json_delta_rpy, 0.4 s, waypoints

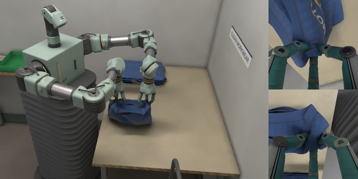R 350 90 1010, 0 0 -100, -100 4 0, 10, tips 0 -16 144, 8 6 143, -11 7 143. L 503 168 1012, 0 0 -100, -46 89 0, 8, tips 0 17 144, 16 -7 144, -2 0 144. Base. Camera 974 -894 1936, -38 72 -58, 87 49 4

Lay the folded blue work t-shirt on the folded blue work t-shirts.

{"right": {"position": {"x": -5.9, "y": 31.1, "z": 50.0}, "rotation": {"roll": -0.4, "pitch": 0.5, "yaw": -2.1}, "thumb": {"thumb_x": 0.0, "thumb_y": 21.5, "thumb_z": -12.6}, "index": {"index_x": -25.1, "index_y": -15.3, "index_z": -21.2}, "middle": {"middle_x": 22.6, "middle_y": -13.1, "middle_z": -16.7}}, "left": {"position": {"x": -10.7, "y": 39.8, "z": 50.0}, "rotation": {"roll": -0.5, "pitch": -0.3, "yaw": -1.6}, "grip": 0.10, "thumb": {"thumb_x": 0.0, "thumb_y": -19.7, "thumb_z": -11.0}, "index": {"index_x": -27.5, "index_y": 13.3, "index_z": -18.6}, "middle": {"middle_x": 27.9, "middle_y": 14.8, "middle_z": -25.7}}, "base": {"forward": -0.5, "left": 0.5, "turn_left": 0.0}}
